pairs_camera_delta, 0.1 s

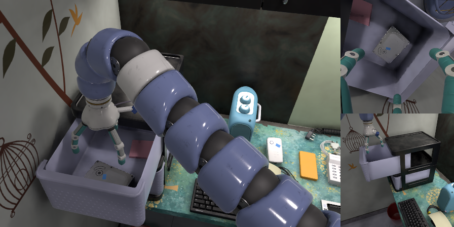R -178 84 828, -6 75 66, -25 63 -74, 130, tips 0 -73 146, 63 36 147, -63 37 147. Camera 1060, 1 -73 -69

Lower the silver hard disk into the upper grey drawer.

position x=+5 y=-27 z=-20 rotation rx=-0.8 ry=+1.3 rz=+2.5 grip=+1 thumb thumb_x=+0 thumb_y=-1 thumb_z=+0 index index_x=+1 index_y=+0 index_z=+0 middle middle_x=-1 middle_y=+0 middle_z=+0
